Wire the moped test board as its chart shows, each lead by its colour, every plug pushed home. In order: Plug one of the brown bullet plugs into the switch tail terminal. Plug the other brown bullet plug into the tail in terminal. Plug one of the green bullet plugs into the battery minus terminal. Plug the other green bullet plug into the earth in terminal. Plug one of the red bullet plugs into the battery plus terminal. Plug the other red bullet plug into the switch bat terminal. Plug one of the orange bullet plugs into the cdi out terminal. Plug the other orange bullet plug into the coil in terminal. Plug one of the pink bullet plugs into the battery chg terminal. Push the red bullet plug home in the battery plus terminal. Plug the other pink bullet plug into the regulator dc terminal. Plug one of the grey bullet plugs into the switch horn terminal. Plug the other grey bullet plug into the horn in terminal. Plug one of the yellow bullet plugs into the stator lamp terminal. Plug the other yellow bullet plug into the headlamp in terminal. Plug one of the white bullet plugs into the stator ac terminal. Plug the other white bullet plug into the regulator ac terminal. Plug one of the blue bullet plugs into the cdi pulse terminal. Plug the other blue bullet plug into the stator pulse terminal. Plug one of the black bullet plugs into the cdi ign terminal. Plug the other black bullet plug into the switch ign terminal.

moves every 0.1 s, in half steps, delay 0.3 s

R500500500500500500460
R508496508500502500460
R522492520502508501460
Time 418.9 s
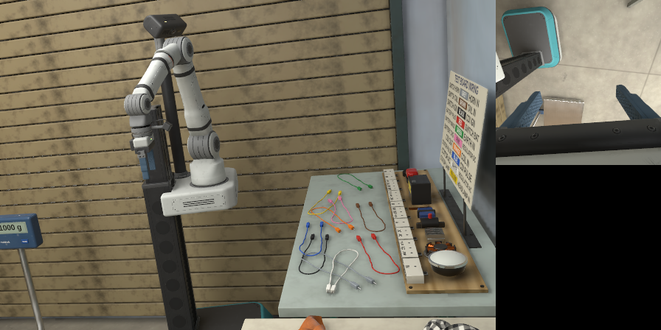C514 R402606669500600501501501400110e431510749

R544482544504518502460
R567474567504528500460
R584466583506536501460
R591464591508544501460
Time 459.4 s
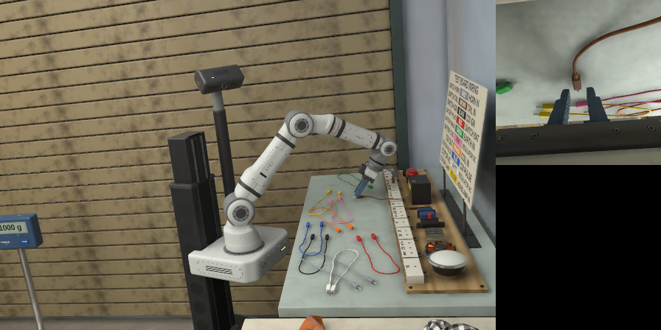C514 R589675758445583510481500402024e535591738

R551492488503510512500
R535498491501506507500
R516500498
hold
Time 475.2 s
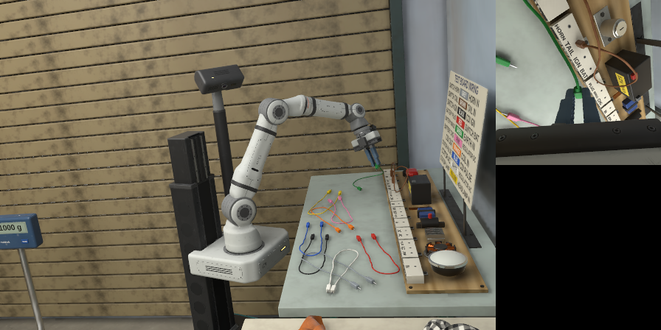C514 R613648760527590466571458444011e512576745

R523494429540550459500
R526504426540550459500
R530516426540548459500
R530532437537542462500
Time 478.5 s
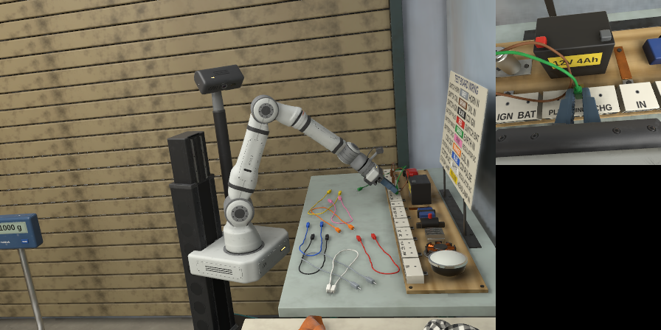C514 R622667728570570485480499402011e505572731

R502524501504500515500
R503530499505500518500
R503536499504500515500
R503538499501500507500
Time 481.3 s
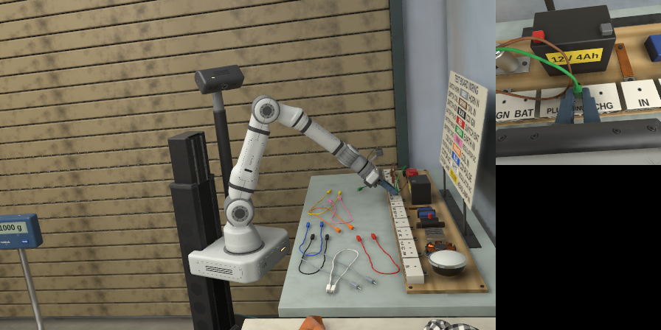C514 R621669728570569485480500402011e505572731

hold
hold
R500500500500500500510
hold
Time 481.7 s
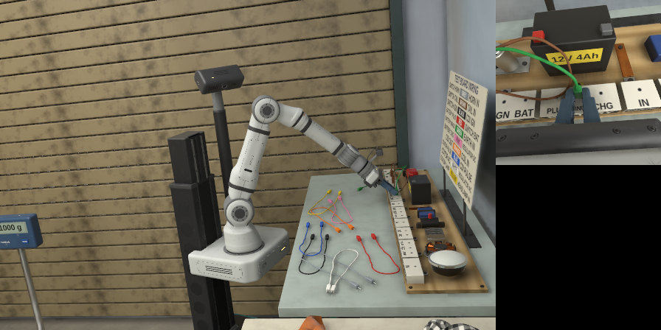C514 R621669728570569485480500402011e506572731

hold
hold
R495494502
R483484503501500503500
R466464507
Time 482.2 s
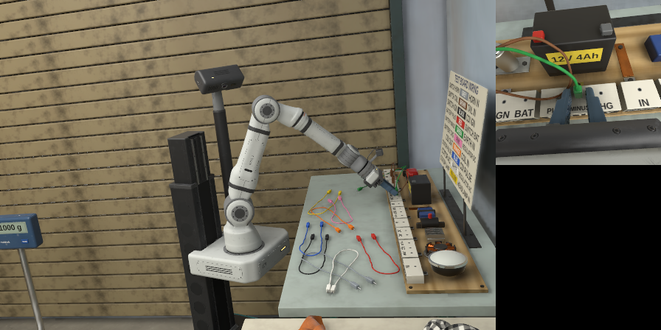C514 R621669728570569485480500402021e506572731

R449434512
R436408522495502502505
R426400533483502503500
R426408548467502510500
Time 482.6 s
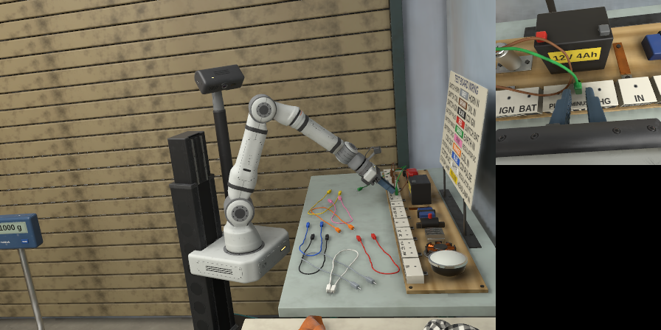C514 R618665729570570486480500402021e501570730

R435420563453504517500
R448436578448504528500
R465458594447502540500
R479478602453500551500
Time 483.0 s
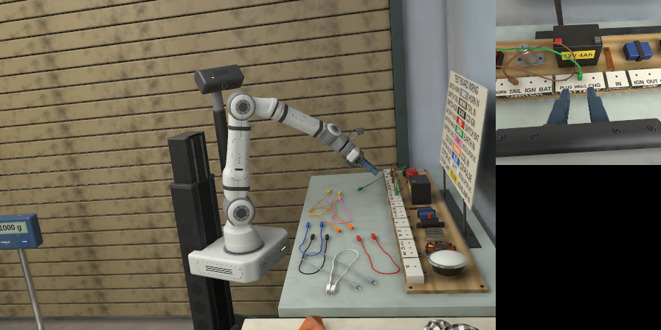C514 R604646735568570477479488403026e481565730

R493498604462496562500
R504512600472490569500
R512522593483484573500
R516530583491480575500
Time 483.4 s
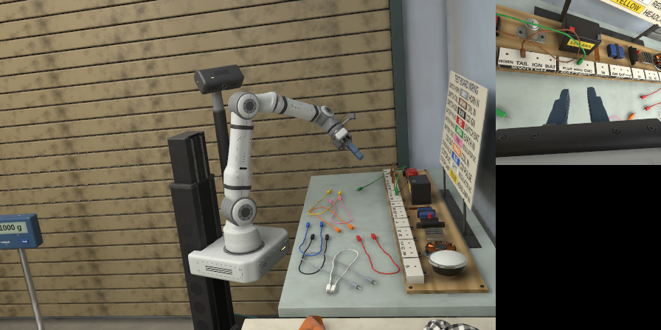C514 R595636753549572450487450414026e488567739

R520538574498476574500
R520546568503472571500
R522552560510470568500
R521560551515468566500
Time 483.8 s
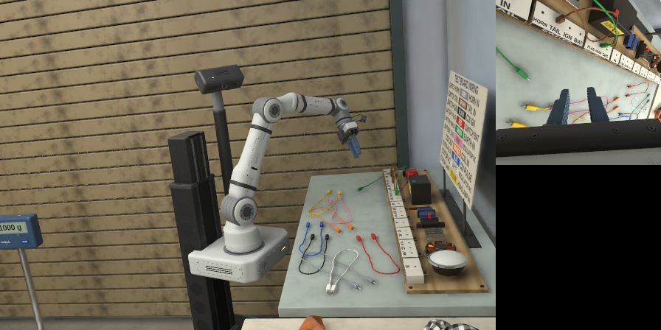C514 R596639773515580442525441423026e510578755

R519570541517466565500
R515578531518468558500
R507576518515476541500
R502566510511486525500
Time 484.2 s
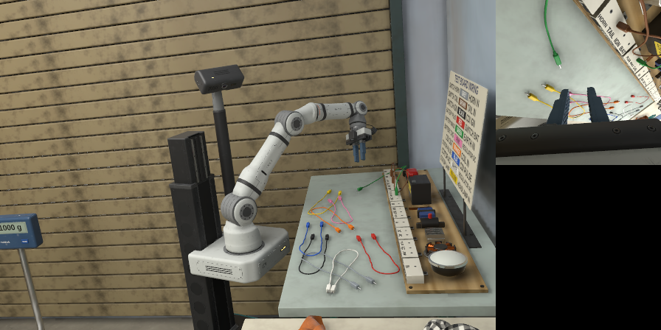C514 R600650786485583447564467431026e530596767

R499546502506494511500
R501528498
R499512497
hold
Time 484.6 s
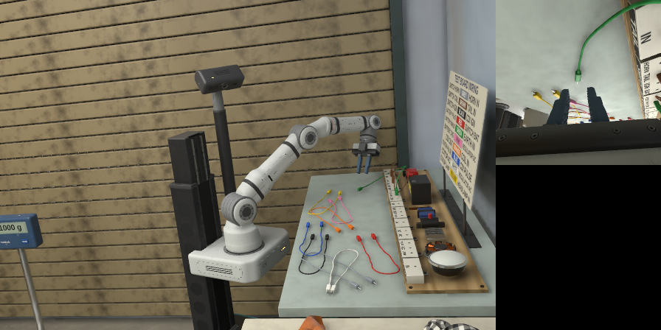C514 R602665791467581451581498442026e542612771

hold
R488514482501498498495
R477528464501496498500
R476532461501494498500
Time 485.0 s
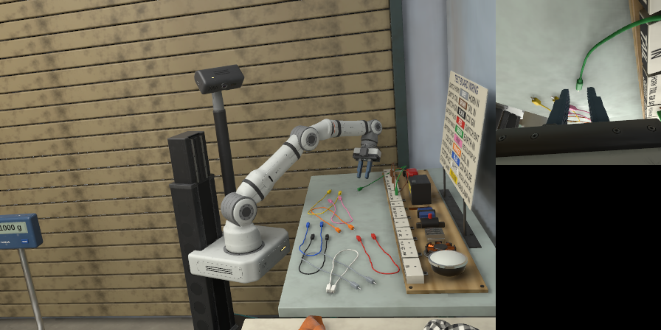C514 R602669790466581452582500442026e542612771

R485532474
R492528488
R494520493500498500500
hold
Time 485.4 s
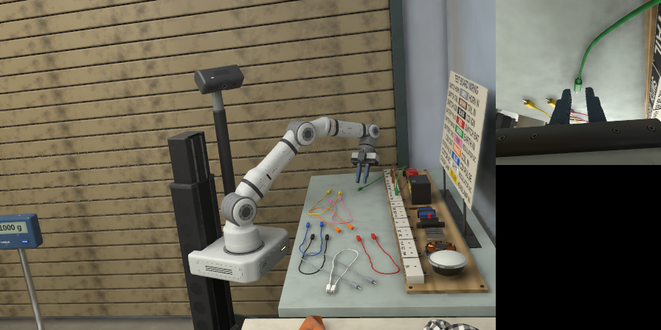C514 R599674785468581451583499445021e539605768

R498504499500500500479
hold
hold
hold
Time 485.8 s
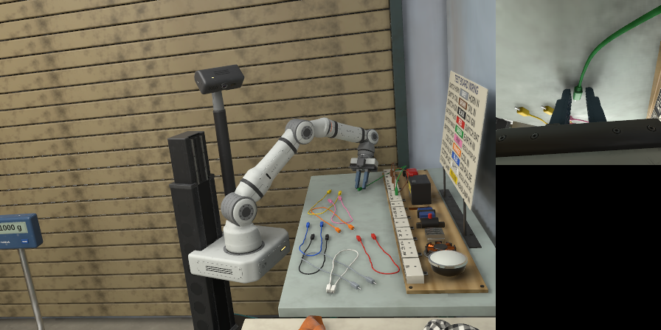C514 R597678783469581451584499446021e538604767

R500496500
R501484498
R501466494501500498500
R502440481497504492500
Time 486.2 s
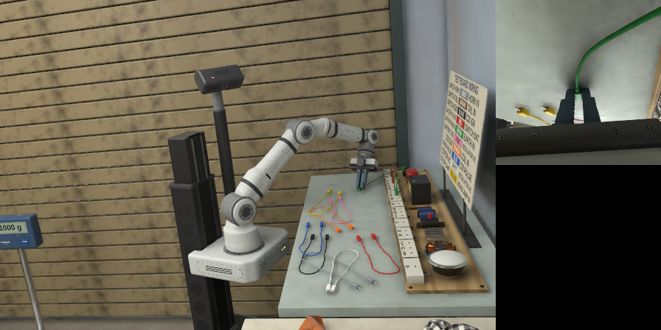C514 R597678783469581451584499446011e538604767

R504420467490512483500
R506422452483522464500
R506432442475530447500
R508446438475534439500
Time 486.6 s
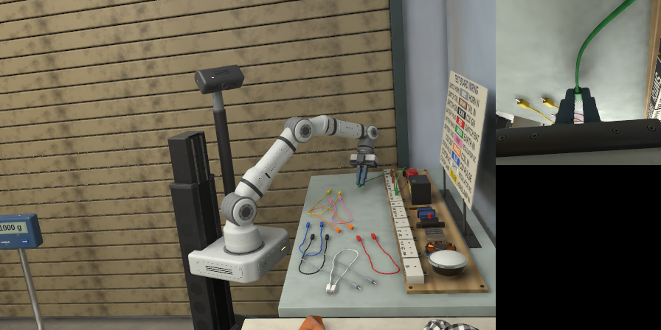C514 R598671781470582451583497445011e536601766

R510456437476532435500
R511464435479530434500
R511468435482528431500
R515472432488526429500
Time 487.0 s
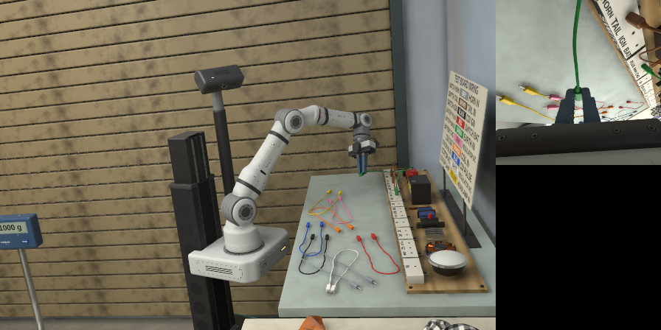C514 R599657770488581443564463433011e527590760

R515476430492524429500
R517478427499520428500
R521480424504516425500
R525480415513512425500
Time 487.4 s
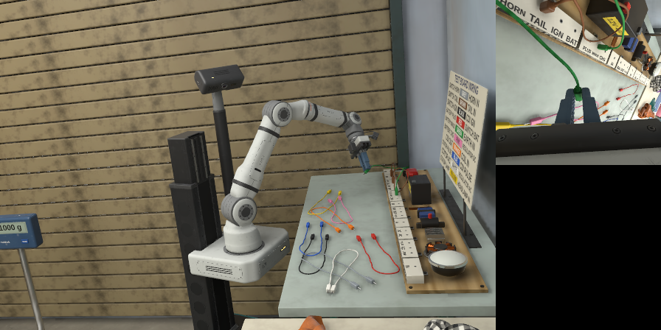C514 R602650756514573433523432430011e515580753

R527484409522508426500
R531488400533502431500
R535494395540498439500
R540506391548498451500
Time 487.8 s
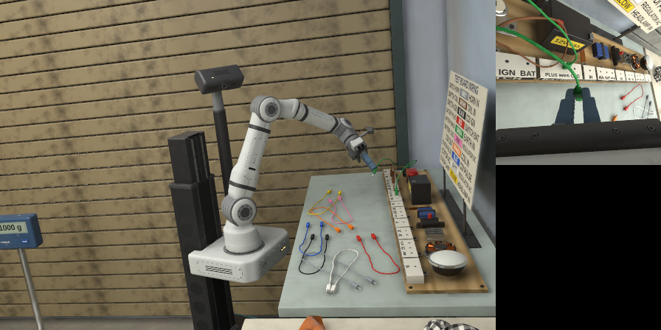C514 R607646740542561432478435428011e504573744

R540518395550496465500
R535534415543496477500
R529548439533498489500
R522558466519500495500
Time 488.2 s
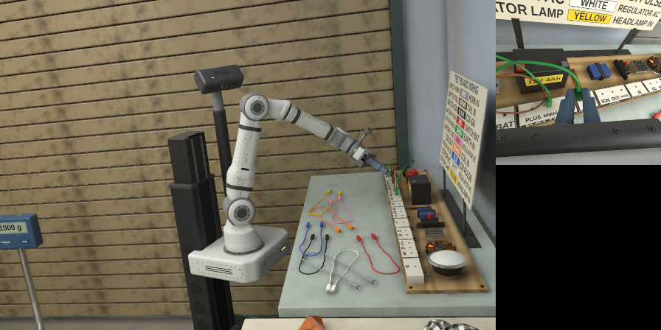C514 R614645719566554448456472414011e495568733

R513556481
R501546494
R494532499
R483516503
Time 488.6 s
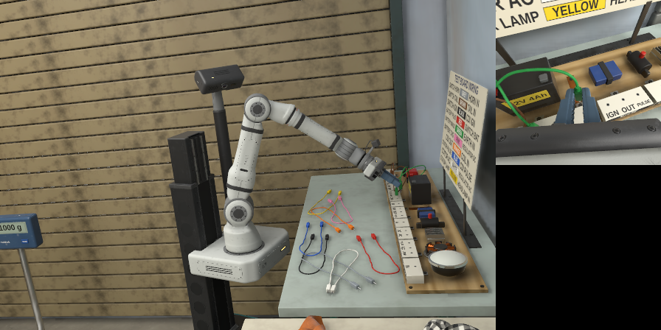C514 R620655705573558464456499410011e499569727

R479506504
R484500502
hold
hold
